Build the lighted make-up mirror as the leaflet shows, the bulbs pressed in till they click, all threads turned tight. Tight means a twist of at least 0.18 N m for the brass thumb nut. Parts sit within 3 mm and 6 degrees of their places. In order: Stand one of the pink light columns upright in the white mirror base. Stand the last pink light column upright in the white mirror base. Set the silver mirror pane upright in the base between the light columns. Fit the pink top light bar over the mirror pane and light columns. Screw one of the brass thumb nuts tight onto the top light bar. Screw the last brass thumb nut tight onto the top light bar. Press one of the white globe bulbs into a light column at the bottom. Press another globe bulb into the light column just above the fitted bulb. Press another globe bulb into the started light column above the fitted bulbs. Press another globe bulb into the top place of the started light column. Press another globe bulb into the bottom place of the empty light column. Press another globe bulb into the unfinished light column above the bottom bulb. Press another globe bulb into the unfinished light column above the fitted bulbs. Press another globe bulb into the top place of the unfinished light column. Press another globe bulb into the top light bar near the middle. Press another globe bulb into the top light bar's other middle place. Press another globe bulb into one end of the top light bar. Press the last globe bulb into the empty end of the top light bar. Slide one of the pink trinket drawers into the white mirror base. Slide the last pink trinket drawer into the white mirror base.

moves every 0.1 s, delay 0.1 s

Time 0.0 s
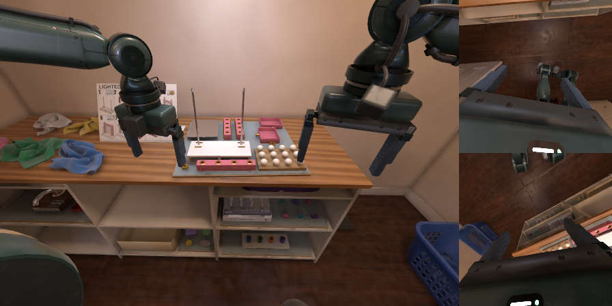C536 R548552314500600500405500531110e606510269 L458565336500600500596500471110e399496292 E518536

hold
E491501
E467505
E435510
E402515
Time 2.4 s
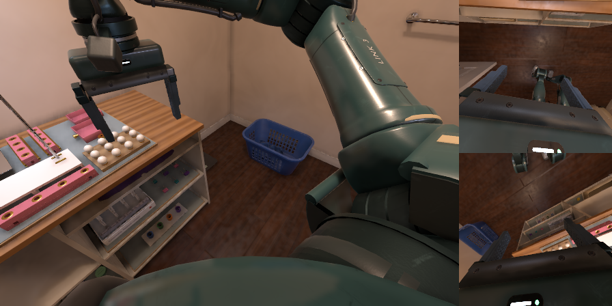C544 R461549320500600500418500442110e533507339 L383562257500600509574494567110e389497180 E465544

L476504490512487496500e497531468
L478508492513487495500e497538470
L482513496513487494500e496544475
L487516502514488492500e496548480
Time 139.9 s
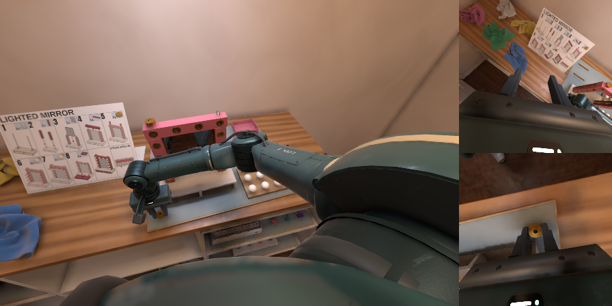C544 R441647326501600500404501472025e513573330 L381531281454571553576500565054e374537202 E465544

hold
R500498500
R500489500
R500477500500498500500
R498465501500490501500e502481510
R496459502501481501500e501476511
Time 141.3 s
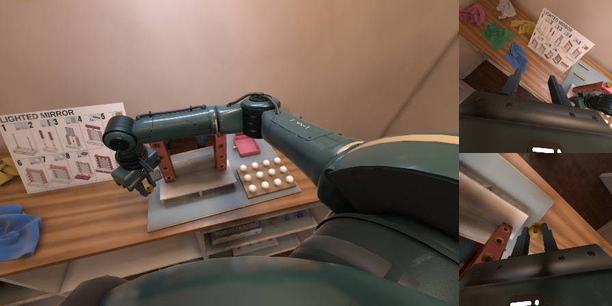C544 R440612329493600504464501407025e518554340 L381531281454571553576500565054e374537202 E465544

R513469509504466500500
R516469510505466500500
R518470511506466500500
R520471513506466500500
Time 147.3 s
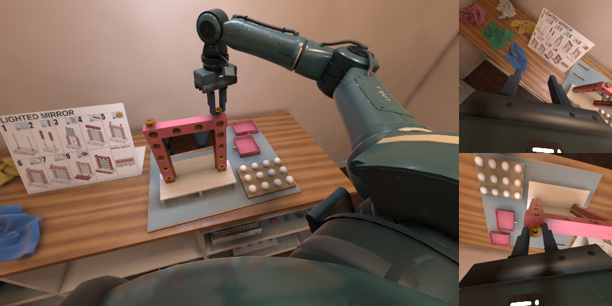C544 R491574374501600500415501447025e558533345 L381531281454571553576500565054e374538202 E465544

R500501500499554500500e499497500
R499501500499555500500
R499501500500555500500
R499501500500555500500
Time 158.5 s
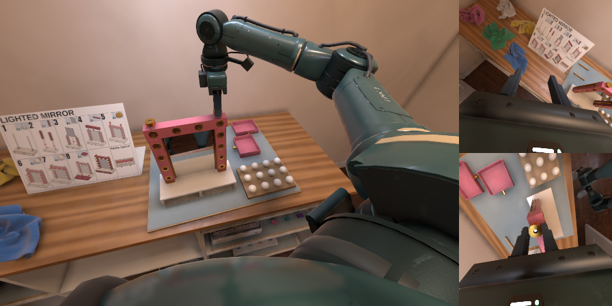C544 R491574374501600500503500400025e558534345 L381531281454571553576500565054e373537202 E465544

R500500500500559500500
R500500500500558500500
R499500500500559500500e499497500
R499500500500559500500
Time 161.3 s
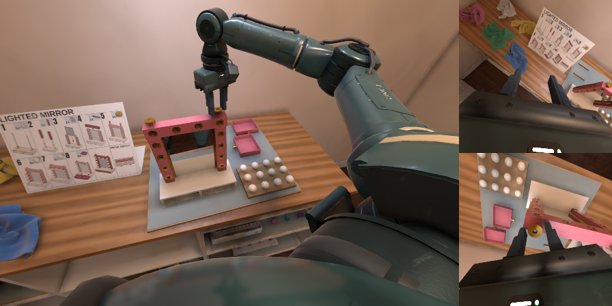C544 R491574374500600500436500423037e558532345 L381530281454571553576500565054e374537202 E465544

R500501500500441500500e500499500
R500500500500442500500
R500499500500442500500
R500500500500441500500
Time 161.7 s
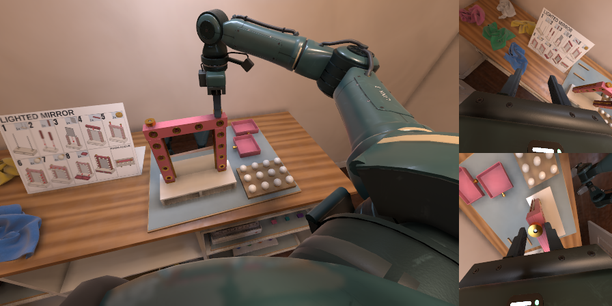C544 R491574374501600500519500402037e558533345 L381531281454571553576500565054e374537202 E465544

R500500500500442500500e500500500
R500501500500441500500
R500500500500445500500
R500500500500467500500
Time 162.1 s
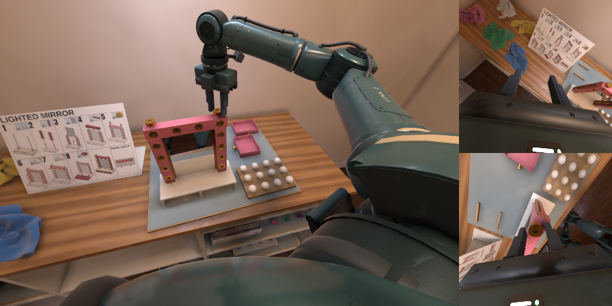C544 R491575374501600500588499452037e558534345 L381531281454571553576500565054e374537202 E465544

R500500500500488500500
hold
hold
R500500500500476501500e503496499
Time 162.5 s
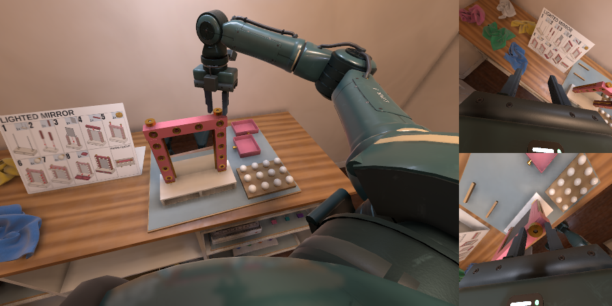C544 R491575374501600500596499470037e558534345 L381531281454571553576500565054e374537202 E465544

R500500500500451501500
R500500500501442500500
R500500500501442500485
R500500500500442500500
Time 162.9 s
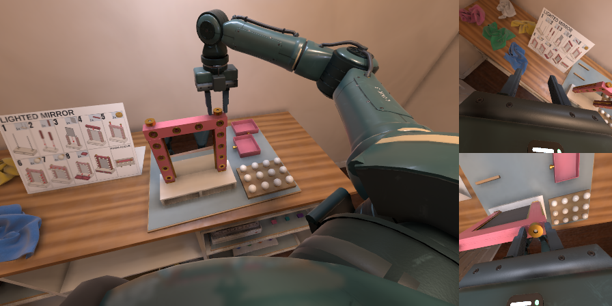C544 R491574374501600500592499538037e558534345 L381531281454571553576500565054e374537202 E465544

R500500500500447500500e500499500
hold
R499500500500502500500
R499500500500530500496
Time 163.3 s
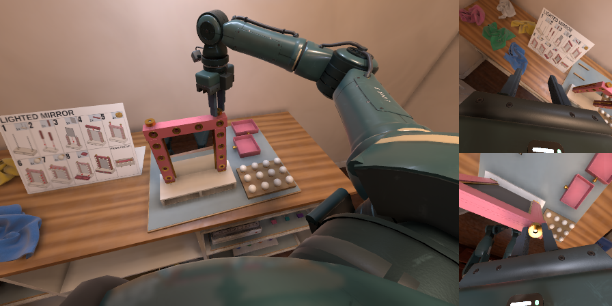C544 R491575374501600500558500581025e558534345 L381531281454571553576500565054e374537202 E465544

R499500500500549500500
R499500500500557500500e499497500
R499500500500559500500
R499500500500559500500
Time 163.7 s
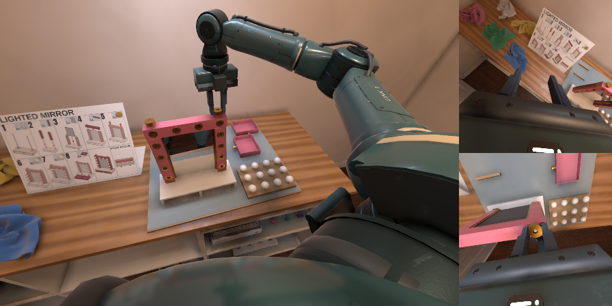C544 R491574374501600500597499523025e558533345 L381531281454571553576500565054e373537202 E465544

R500500500500559500500
R500500500500559500500e500497500
R500500500500559500500
R499500500500558500500
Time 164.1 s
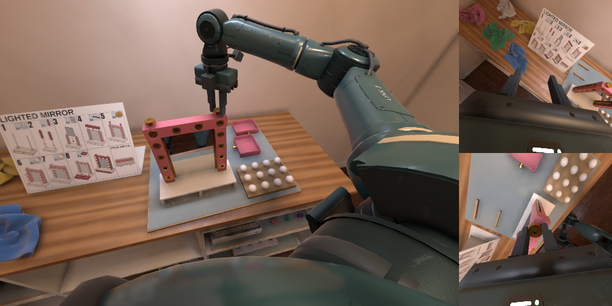C544 R491574374501600500579500439025e558533345 L381531281454571553576500565054e374537202 E465544

R500500500500558500500
R500500500500559500500
R500500500500559500500e500498500
R500500500500559500500
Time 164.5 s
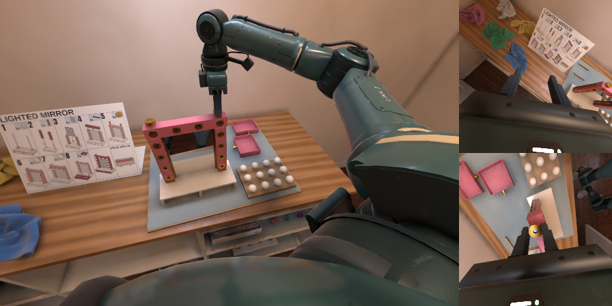C544 R491574374501600500503500400025e558534345 L381531281454571553576500565054e374537202 E465544

R500500500500559500500
R500500500500559500500e500498500
R500500500500559500500
R500500500499559500500
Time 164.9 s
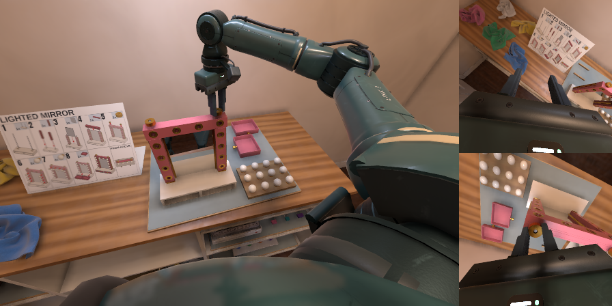C544 R491575374501600500425501434025e558533345 L381531281454571553576500565054e374537202 E465544

R500500500499558500500
R500500500500558500500e500498500
R500500500500559500500
R500500500500559500500
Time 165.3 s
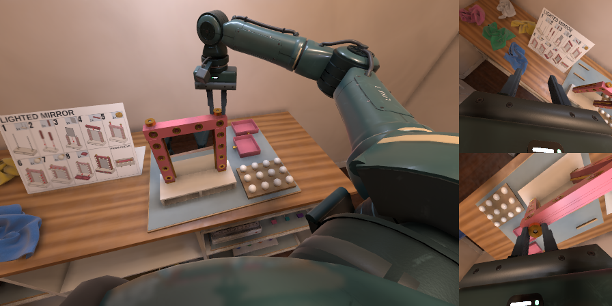C544 R491575374501600500401501517025e558533345 L381531281454571553576500565054e374537202 E465544

R500500500500558500500
R499500500500558500500e499496500
R499500500500558500500
R499500500500559500500
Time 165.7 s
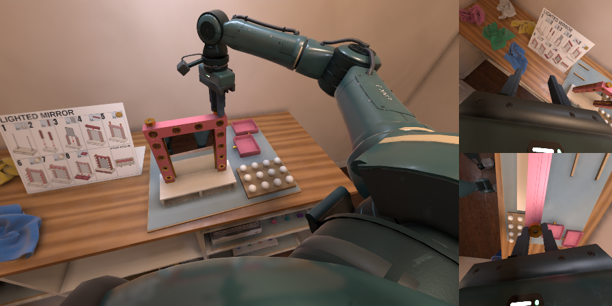C544 R491574374500600500450500587025e558532345 L381531281454571553576500565054e373537202 E465544

R500500500500553500512
hold
R499500500500499500500
R500500500500470500500
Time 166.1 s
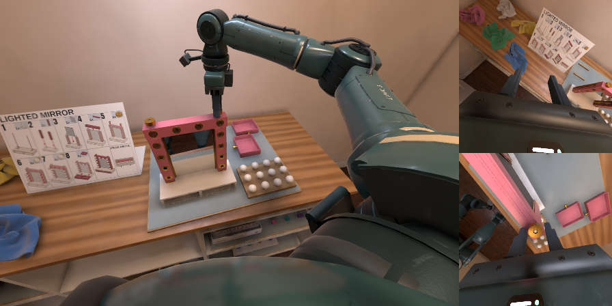C544 R491574374500600500504500600037e559532344 L381531281454571553576500565054e374537202 E465544

R500500500500450500500e500499500
R501500500500443500500
R500500500500442500500
R500500500500442500500e499498500
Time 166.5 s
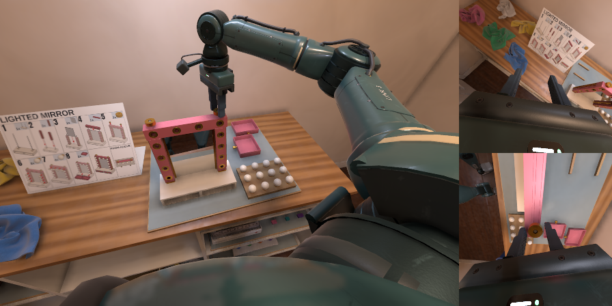C544 R491575374500600500437500578037e559533345 L381531281454571553576500565054e374537202 E465544

R500500500500442500500
R500500500500442500500
R500500500500441500500
R500500500500441500500
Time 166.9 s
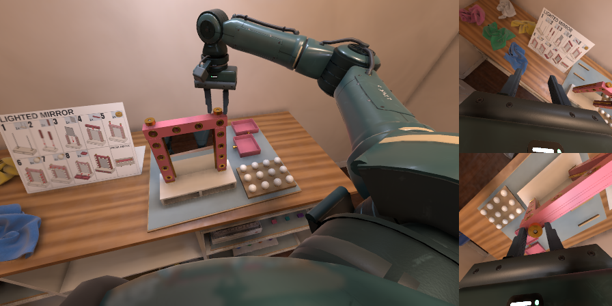C544 R491574374500600499400501501037e558532345 L381530281454571553576500565054e374537202 E465544

R500500500500441500500e500498500
R500500500500442500500
R500500500500442500500
R500501500500442500500
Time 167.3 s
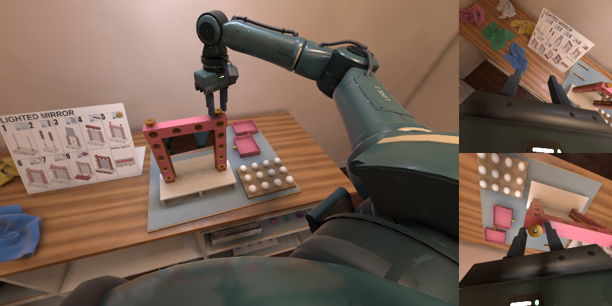C544 R491575374501600500436500423037e558533345 L381531281454571553576500565054e374537202 E465544

R500500500500441501500e500498500
R500500500500441500500
R500499500500441500500
R500500500500442500500
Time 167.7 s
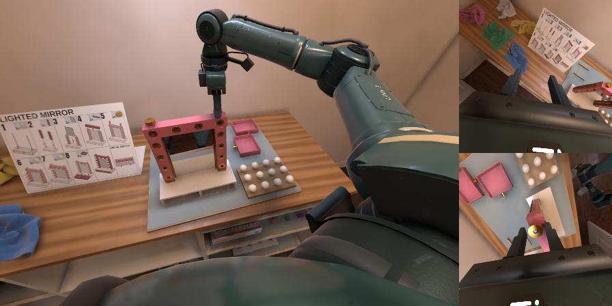C544 R491574374501600500519499402037e558533345 L381530281454571553576500565054e374537202 E465544

R500500500500442501500e501499500
R500500500500442501500
R500500500501442500500
R500501500501441500500
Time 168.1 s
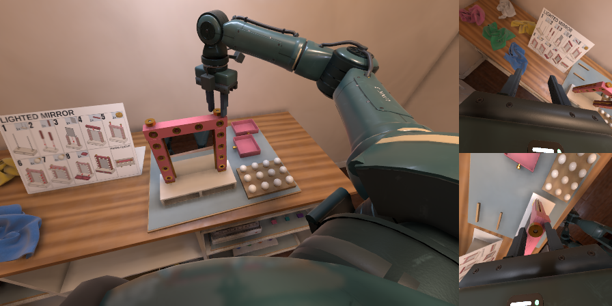C544 R491575374500600500588500452037e558534345 L381531281454571553576500565054e374537202 E465544

R500500500500442500500e500499500
R500500500500442500500
R500499500500441500485
R500500500500441500500e500500500
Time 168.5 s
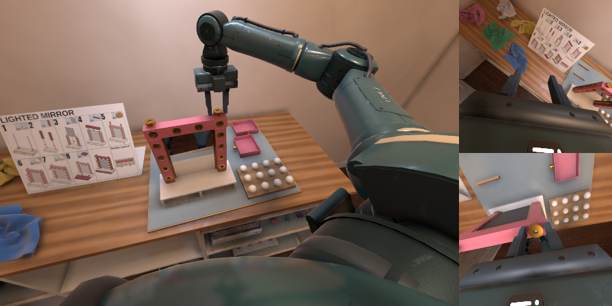C544 R491575374501600500593499538037e558534345 L381531281454571553576500565054e374537202 E465544

R500500501500447500484
hold
R500500500500502500500
R500500500500530500500
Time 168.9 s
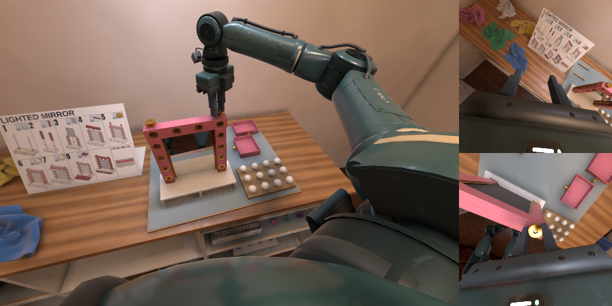C544 R491575374501600500558500582025e558535345 L381532281454571553576500565054e374538202 E465544

R500500500500549500500e502498499
R500500500500557500500
R500500500500558500500
R499500500500558500500
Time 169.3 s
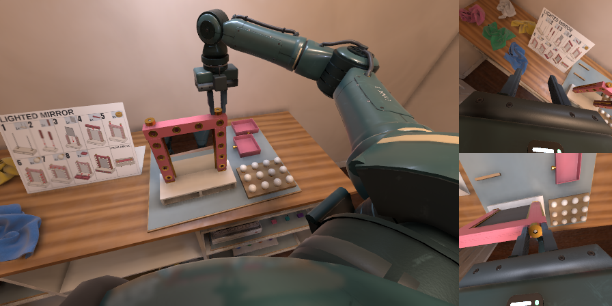C544 R491574374501600500597499523025e558533345 L381531281454571553576500565054e374537202 E465544

R499500500500558500500e500499500
R500500500500558500500
R500500500500558500500
R500500500500558500500e500499500
